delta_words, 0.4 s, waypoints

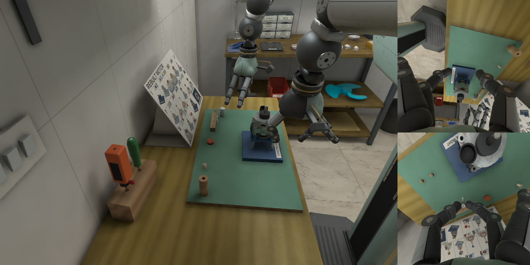R 151 427 832, -3 100 -3, -51 -4 -86, 7, tips 0 -14 145, 23 98 133, 0 11 146, -23 100 132. L 214 379 503, 0 98 18, -100 0 0, 46, tips 0 33 145, 23 -102 130, 0 -31 146, -23 -102 130. Base. Camera 1459, -2 58 82, 100 4 0

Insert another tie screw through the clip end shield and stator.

R right 80 up 30 near 50 ccw 19 close 3t500500500i500500501m500498499r500500500 L right 0 tipaway 0 open 1t500501500i500498499m500500500r500498499 B499501500
